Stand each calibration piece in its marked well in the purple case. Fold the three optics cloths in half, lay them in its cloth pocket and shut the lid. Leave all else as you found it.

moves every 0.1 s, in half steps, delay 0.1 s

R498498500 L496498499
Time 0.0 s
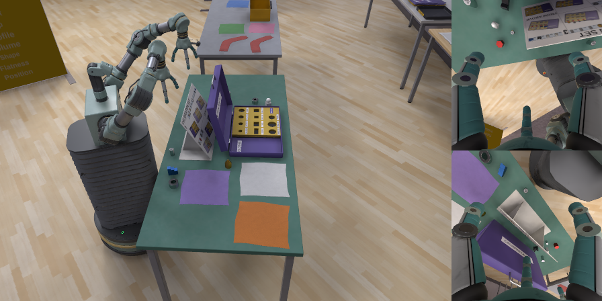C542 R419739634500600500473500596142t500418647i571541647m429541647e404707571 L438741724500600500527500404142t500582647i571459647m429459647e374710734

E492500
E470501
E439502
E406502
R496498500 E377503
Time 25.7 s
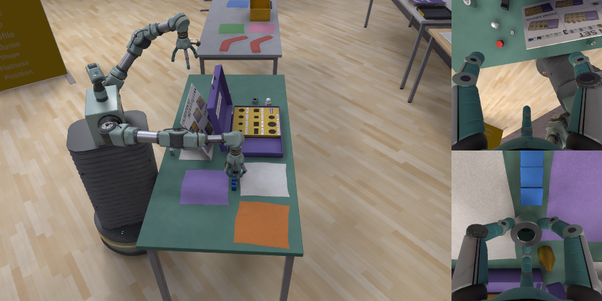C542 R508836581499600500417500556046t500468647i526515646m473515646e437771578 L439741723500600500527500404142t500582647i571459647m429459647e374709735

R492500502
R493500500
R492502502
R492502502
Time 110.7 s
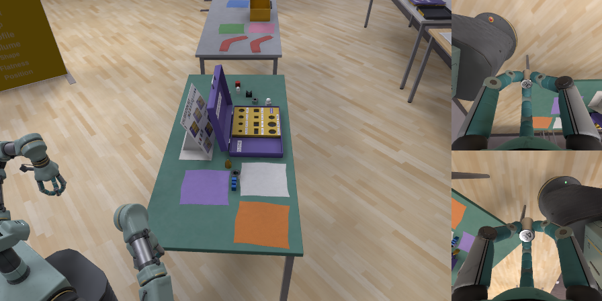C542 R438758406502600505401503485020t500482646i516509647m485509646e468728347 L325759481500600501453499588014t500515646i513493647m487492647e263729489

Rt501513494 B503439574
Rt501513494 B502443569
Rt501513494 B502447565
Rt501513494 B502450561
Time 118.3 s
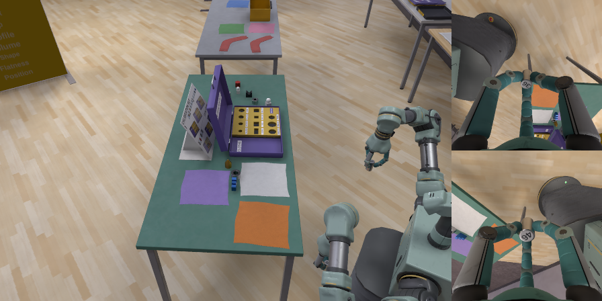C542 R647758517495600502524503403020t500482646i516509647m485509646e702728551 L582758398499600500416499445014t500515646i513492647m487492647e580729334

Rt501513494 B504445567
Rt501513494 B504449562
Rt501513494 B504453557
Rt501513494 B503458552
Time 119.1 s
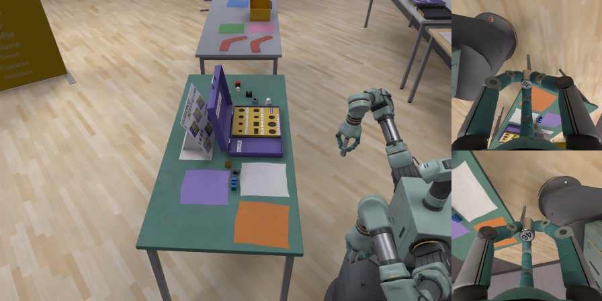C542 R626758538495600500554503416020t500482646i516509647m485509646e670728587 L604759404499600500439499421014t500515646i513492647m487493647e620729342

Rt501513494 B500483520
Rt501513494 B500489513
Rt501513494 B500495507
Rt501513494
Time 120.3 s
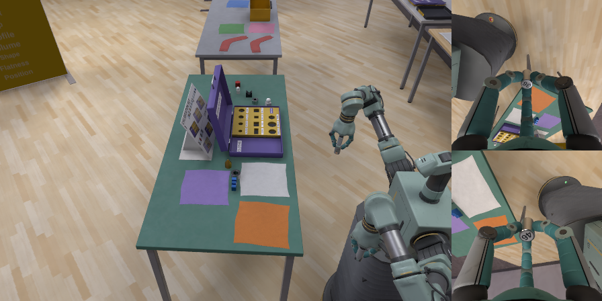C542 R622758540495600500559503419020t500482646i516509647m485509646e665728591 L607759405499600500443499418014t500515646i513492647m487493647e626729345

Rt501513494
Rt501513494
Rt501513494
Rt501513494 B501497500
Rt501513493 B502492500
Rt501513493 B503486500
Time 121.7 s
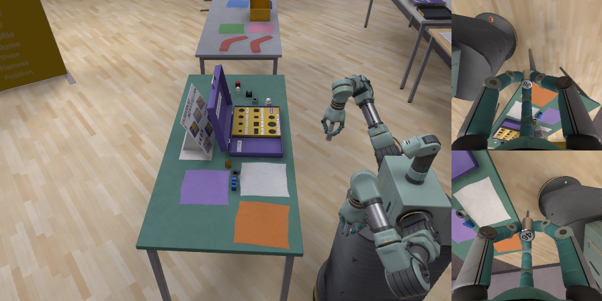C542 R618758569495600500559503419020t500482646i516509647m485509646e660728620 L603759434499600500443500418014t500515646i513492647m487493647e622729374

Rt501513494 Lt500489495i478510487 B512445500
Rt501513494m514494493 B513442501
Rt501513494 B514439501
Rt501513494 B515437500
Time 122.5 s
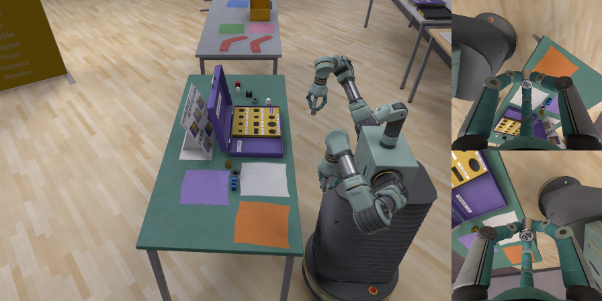C542 R609758624495600500559503419020t500482646i516509647m485509646e651728675 L595759489499600500444499417014t500515646i513492647m487493647e614729428

Rt501513494 B517427500
Rt501513494 B517427501
Rt501513494 B517427501
Rt501513494 B517427500
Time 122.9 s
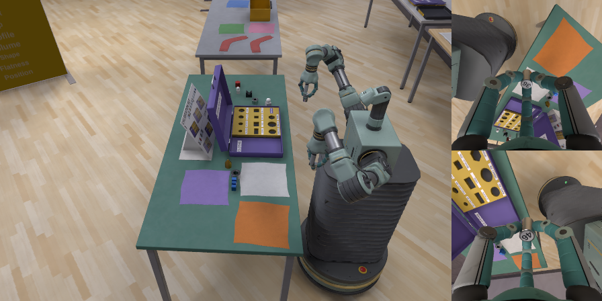C542 R604758656495600500559503419020t500482646i516509647m485509646e646728707 L590759521499600500444499417014t500515646i513492647m487493647e609729460

Rt501513494 B516427500
Rt501513494 B516427501
Rt501513494 B517428501
Rt501513494 B516430501
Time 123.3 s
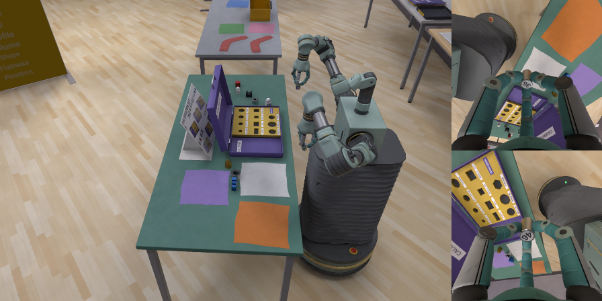C542 R599758688495600500559503420020t500482646i516509647m485509646e641728739 L586758553499600500444499417014t500515646i513492647m487493647e605729492

Rt501513494 B515433500
Rt501513494 B515435500
Rt501513494 B515437500
Rt501513494 B514440501
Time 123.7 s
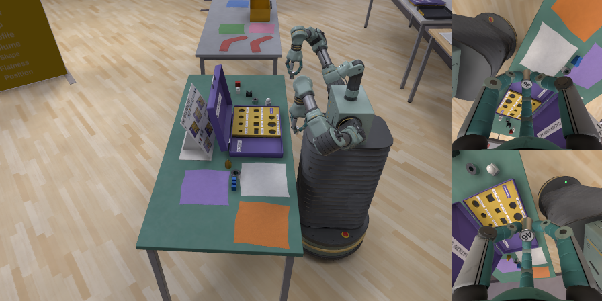C542 R595758716495600500559503420020t500482646i516509647m485509646e637728767 L581759582499600500444499417014t500515646i513492647m487493647e600729521

Rt501513494 B513443501
Rt501513494 B512446501
Rt501513494 B511450500
Rt501513494 B511454500
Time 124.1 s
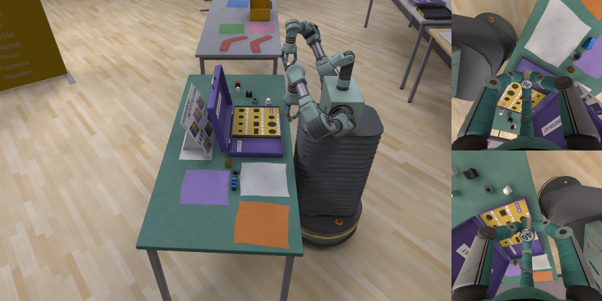C542 R591759740495600500559503420020t500482646i516509647m485509646e633728791 L577758605499600499444499417014t500515646i513492647m487493647e597729544

Rt501513494 B510459500
Rt501513494 B509463500
Rt501513494 B507468500
Rt501513494 B506472501
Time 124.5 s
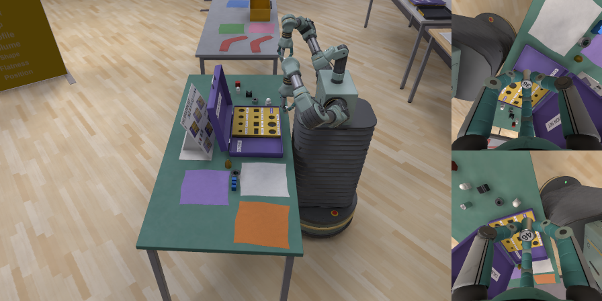C542 R588759757495600500560503420020t500482646i516509647m485509646e630728807 L574759622499600499444499417014t500515646i513492647m487493647e594729561

Rt501513494 Li479510487m519506491 B505477501
Rt501513494 B504482500
Rt501513494 B503488500
Rt501513494m513493493 B502493500
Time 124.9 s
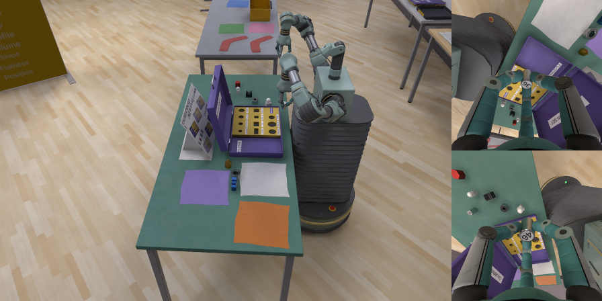C542 R587759765495600500560503420020t500482646i516509647m485509646e628728816 L574758630499600499444499417014t500515646i513492647m487492647e593729569

Rt501513494
Rt501513494
Rt501513494
Rt501513494
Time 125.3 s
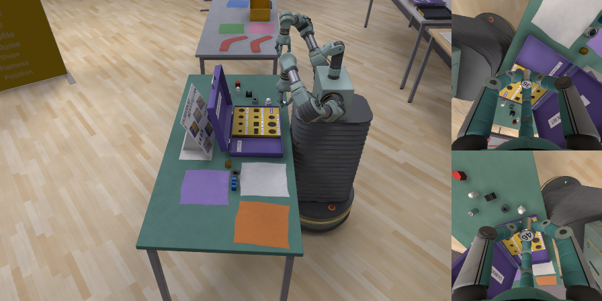C542 R587758765495600500560503420020t500482646i516509647m485509646e628728816 L573759630499600500444499417014t500515646i513492647m487492647e593729570

Rt501513494
Rt501513494
Rt501513494
Rt501513494
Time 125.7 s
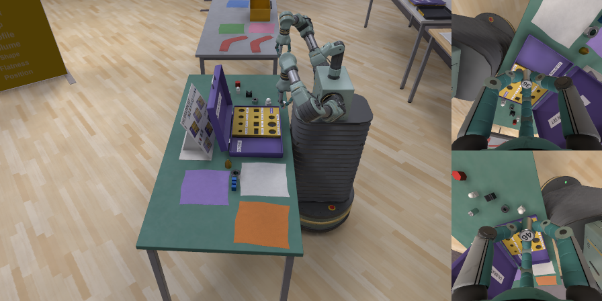C542 R587758765495600500560503420020t500482646i516509647m485509646e628728816 L573759630499600500444499417014t500515646i513492647m487492647e593729570

Rt501513494
Rt501513494
Rt501513494
Rt501512494
Rt501512494 L494506506
Rt501513494 L483516515
Rt501513494 L464532529
Rt501513494 L449546540
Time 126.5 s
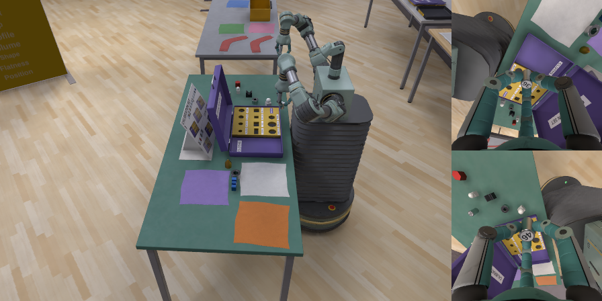C542 R587758765495600500560503420020t500482646i516509647m485509646e628728816 L570762633499600500444499417014t500515646i513492647m487492647e589730572

Rt501512494 L439556546
Rt501512494 L437558548
Rt501513494m514494493 L437558548
Rt501513494 L439558548
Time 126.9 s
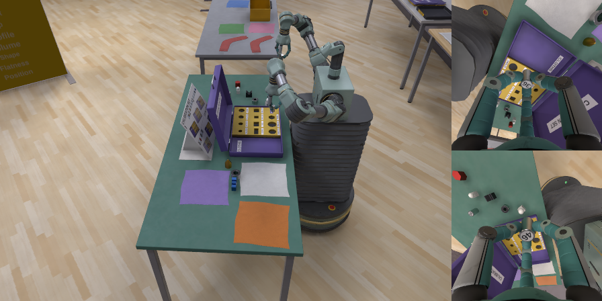C542 R586758765495600500560503420020t500482646i516509647m485509646e628728816 L558773642500600499444499417014t500515646i513492647m487492647e579736579

Rt501512494 L439558548m519507490
Rt501512494 L437558548
Rt501512494 L437558548
Rt501512495 L437558548
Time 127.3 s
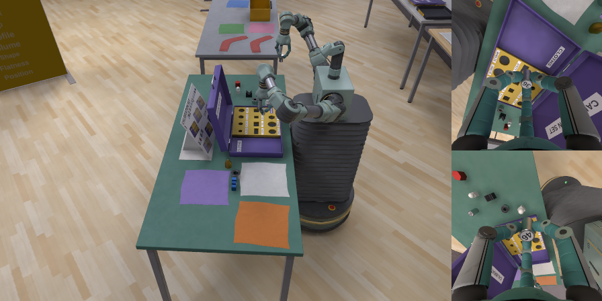C542 R587758765495600500560503420020t500482646i516509647m485509646e628728816 L546784651500600499444499417014t500515646i513492647m487492647e570742587

Rt501512495 L437556548
Rt501512495 L437558548502500500500
Rt501513494 L437558548
Rt501513494 L437558546
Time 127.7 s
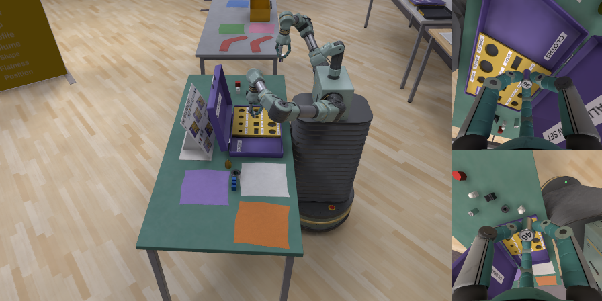C542 R587758765495600500560503420020t500482646i516509647m485509646e628728816 L534795661501600500444500417014t500515646i513492647m487492647e562748597

Rt501513494 L439558546
Rt501513494 L441560544
Rt501513494i481488489 L449566540
Rt501513494 L458574531
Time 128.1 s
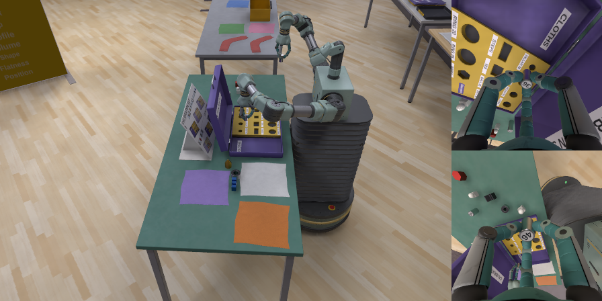C542 R587758765495600500560503420020t500482646i516509647m485509646e628728816 L522807669501600500444500417014t500515646i513492647m487492647e557755608

Rt501513494 L471574520
Rt501513494 L483568511
Rt501513494 L490554505
Rt501513494 L496540502
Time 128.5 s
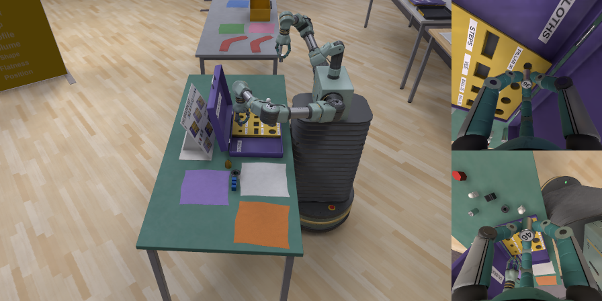C542 R587758765495600500560503420020t500482646i516509647m485509646e628728816 L518821672500600500444500417014t500515646i513492647m487492647e554763612

Rt501513494 L500522500
Rt501513494 L502508498
Rt501513494 L502500498
Rt501513494
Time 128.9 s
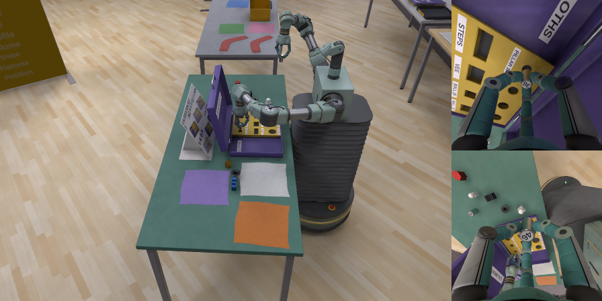C542 R587758765495600500560503420020t500482646i516509647m485509646e628728816 L517824673500600500444500417014t500515646i513492647m487492647e554766612

Rt501513494
Rt501513494
Rt501513494
Rt501513494
Rt501513494 L502496496
Rt501513494m513493493
Rt501513494
Rt501513494
Rt501513494
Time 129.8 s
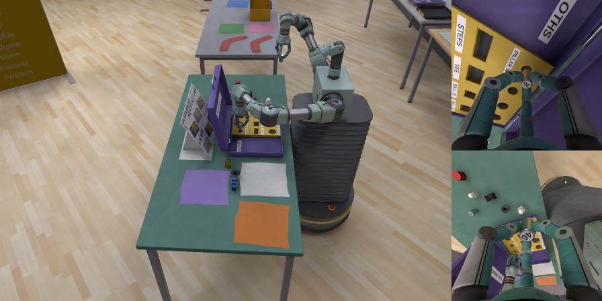C542 R587758765495600500560503420020t500482646i516510647m485509646e628728816 L517824672500600500444500417014t500515646i513492647m487492647e554766612

Rt501513494
Rt501513494
Rt501513494 L502500500
Rt501513494 L502504500
Rt501513494 L502508500i479509487m520507489
Rt501513494 L502508498
Rt501513494 L502506498
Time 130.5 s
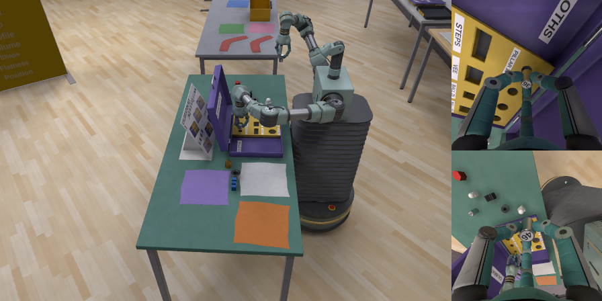C542 R587758765495600500560503420020t500482646i516510647m485509646e628728816 L517825673500600500444500417014t500515646i513492647m487492647e554767612

Rt501513494 L502506498
Rt501513494 L502506498
Rt501513494m514494493 L502508498
Rt501513494 L502508498
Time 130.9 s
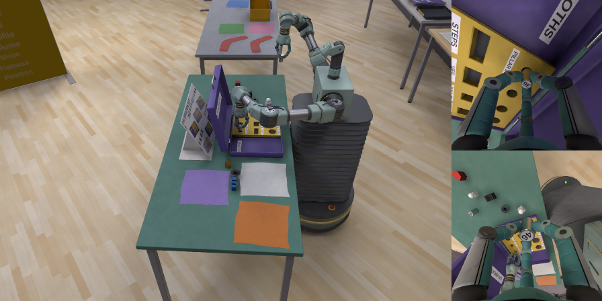C542 R587758765495600500560503420020t500482646i516510647m485509646e628728816 L517827673500600500444500417014t500515646i513492647m487492647e554768612

Rt501513494 L504508498
Rt501513494 L504508500
Rt501513494 L502508498
Rt501513494 L502508498
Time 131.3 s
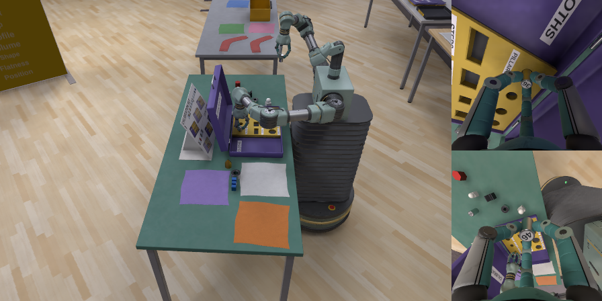C542 R587758765495600500560503420020t500482646i516510647m485509646e628728816 L517829673500600500444500417014t500515646i513492647m487492647e554769612

Rt501513494i482487489 L502506498
Rt501513494 L502506498
Rt501513494 L502504498
Rt501513494 L504504498
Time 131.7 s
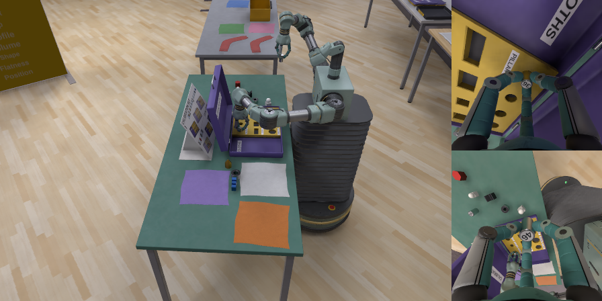C542 R587758765495600500560503420020t500482646i516509647m485509646e628728816 L517831673500600500444500417014t500515646i513492647m487492647e554770612

Rt501513494 L504504498
Rt501513494 L502504498
Rt501513494 L502504498
Rt501513494
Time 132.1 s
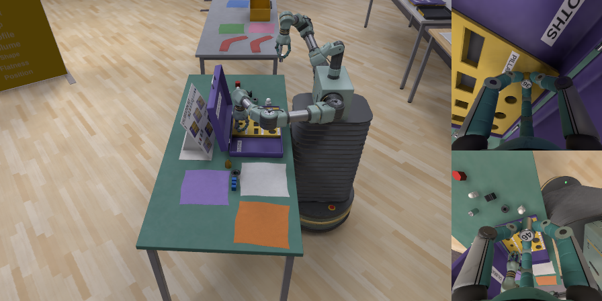C542 R587758765495600500560503420020t500482646i516509647m485509646e628728816 L517832673500600500444500417014t500515646i513492647m487492647e554771612

Rt501513494
Rt501513494
Rt501513494
Rt501513494
Rt501513494
Rt501513494
Rt501513494 Lt500493497i486506493m513505494
Rt501513494i481488489 Lt500498500i497502499m503501499
Rt501513494 Lt500501500i501500500m499499500
Rt501513494 L502498498t500502500i502499500m498499500
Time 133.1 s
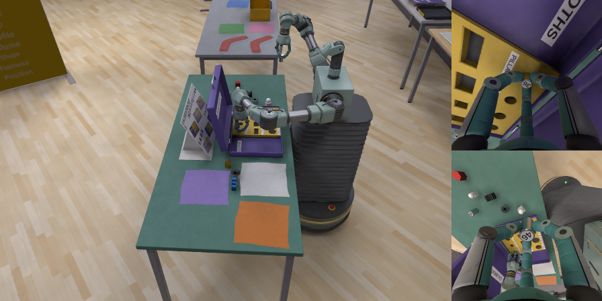C542 R587758765495600500560503420020t500482646i516509647m485509646e628728816 L517832673500600500444500417016t500516647i514492647m486492647e554771612

Rt501513494 Lt500503499i503498499m497498499
Rt501513494 Lt500505499i505497499m495497499
Rt501513494 Lt500507500i508495500m492495500
Rt501513494 Li506496500m495497500
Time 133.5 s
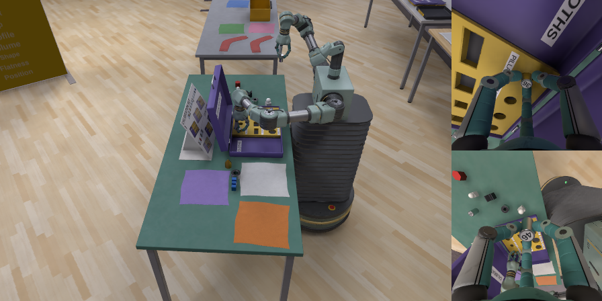C542 R587758765495600500560503420020t500482646i516509647m485509646e628728816 L517832673500600500444500417025t500521646i518490646m482490646e554771612

Rt501513494 Li503498500
R500498494t501513494 L502492498t500505500i504498500m496498500
R489506483500498500500t501513494 L502476498t500512500i510494500m489494500
R476518466500496500500t501513494 L502454498m490494500
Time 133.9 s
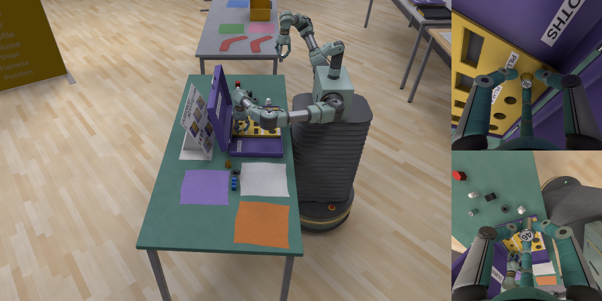C542 R586759765495600500560503420020t500482646i516509647m485509646e627728816 L517832673500600500444500417038t500527647i523486647m477487647e554770612

R458530449500494500500t501513494 L503434492i507496500
R445538436500492500500t501513494 L503426482
R439542428500490500500t501513494 L503438458500494500500t500501500
R439544426500490500500t501513494 L506456437500488500500
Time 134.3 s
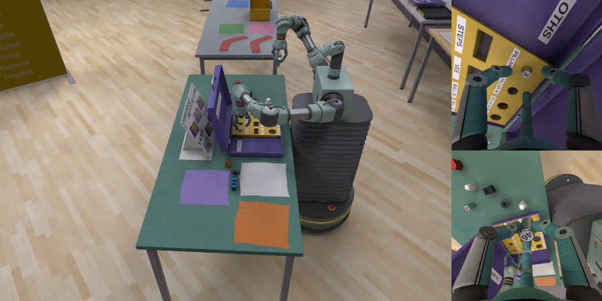C542 R578765756495600500563503422020t500482646i516509647m485509646e615727811 L517821671500600500444500417058t500536647i532481647m468482647e555762610

R441544426500490502500t501513494m513493493 L506476415500482500500
R441544426498490502500t501513494 L507486405500480500500
R441544428498490502500t501513494 L507490399500480500500
R439544428500490500500t501513494 L509492399500482500500
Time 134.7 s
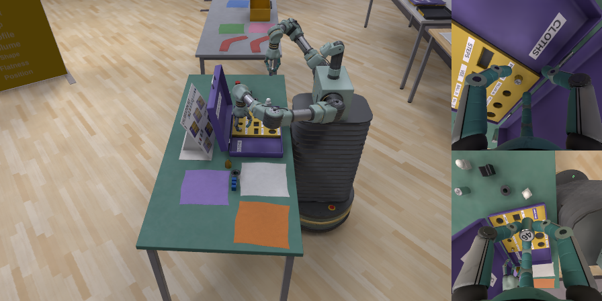C542 R566774742495600500568503427020t500482646i516510647m485509646e600728802 L518816656500600500454500411058t500537647i532481647m468481647e560761596

R439544430500490500500t501513494 L507492399500482500500
R439544430500490502500t501513494 L507494399500480500500
R439544430498490502500t501513494 L507492399500480500500
R439544430498490502500t501513494 L505494403498480500500
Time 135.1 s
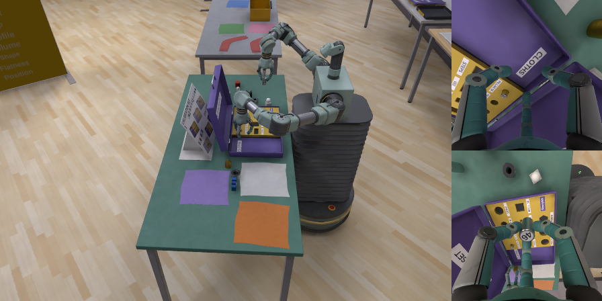C542 R554783729495600500573503431020t500482646i516510647m485509646e587731791 L519815637500600500465500406058t500537647i532481647m468481647e567761582

R441544430500490500500t501513494 L494496408498482500500
R441544430500490502500t501513494 L480502415500482500500
R439546430500490502500t501513494 L460508421500482500500
R439546432498492502500t501513494m513494494 L445514428500484500500
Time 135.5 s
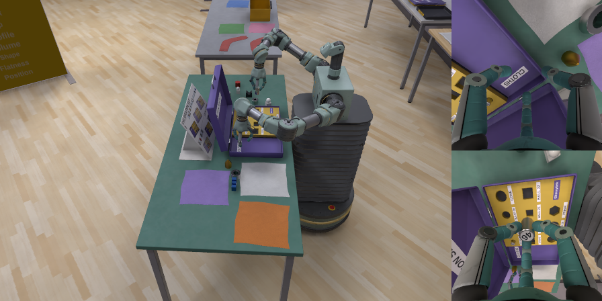C542 R543792716495600499577503436020t500482646i516510647m485509646e576735778 L517816620500600500477500403058t500537647i532481647m468481647e572761575

R439544432498492500500t501513494i482487489 L435516434498484500500
R441544434498490500500t501513494 L434516440498484500500
R441546434500490502500t501513494 L442512448498486500500
R446552440500490502500t501513494 L453510457500488502500
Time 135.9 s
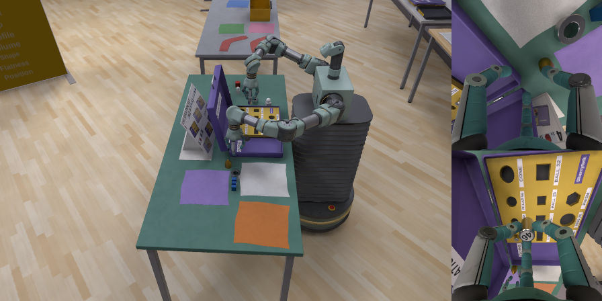C542 R531801703496600499581503441020t500482646i516509647m485509646e568741763 L504819607500600500487500401058t500537647i532481647m468481647e569763579

R452562447t501513494 L468506468500492502500
R461570461t501513494m514494493 L479504479498494502500
R472570472t501513494 L489498491
R481560481t501513494
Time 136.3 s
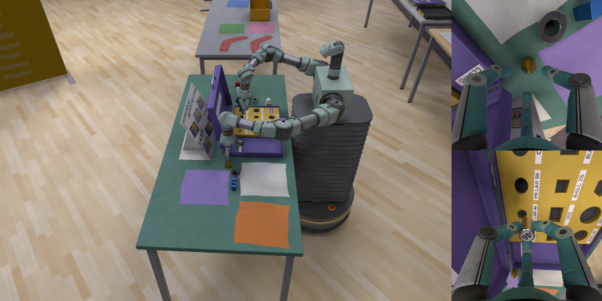C542 R522813693496600499583503444020t500482646i516509647m485509646e562750753 L498821601500600500492500400058t500537647i532481647m468481647e567764582

R487546489t501513494
R491530493t501513494 L504496502500500500500
Rt501513494
Rt501513494
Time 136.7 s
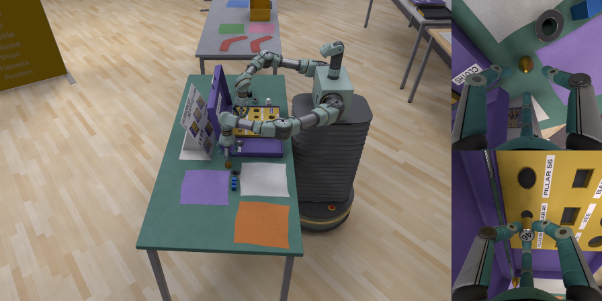C542 R519822691495600499583503444020t500482646i516509647m485509646e561755750 L498821601500600500492500400058t500537647i532481647m468481647e566764583

Rt501513494
Rt501513494
Rt501513494
Rt501513494
Rt501513494
R502498504t501513494 L504496506
Rt501513494
R504498504t501513494
